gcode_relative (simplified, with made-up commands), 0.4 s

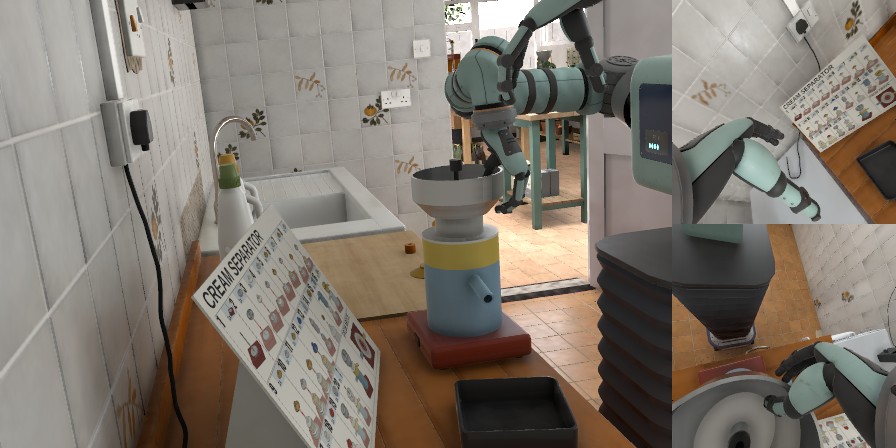R 397 45 266, 28 -45 -85, -45 72 -53, 27, tips 13 20 104, 20 60 105, 5 60 105. L 444 381 450, 0 0 -100, -100 0 0, 81, tips 13 10 103, 18 -89 104, 3 -90 105. Base. Camera 747 1065 502, -9 -97 -23, -99 12 -10

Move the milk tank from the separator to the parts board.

T1 G91 G1 X0.2 Y-0.2 Z-2.1 A0.0 B0.0 C0.0 S16.9
T1 M100 (thumb) 0.1 2.7 0.0
T1 M100 (index) 0.0 -5.2 0.0
T1 M100 (middle) 0.0 -5.1 0.0
T2 G91 G1 X-0.4 Y0.1 Z0.1
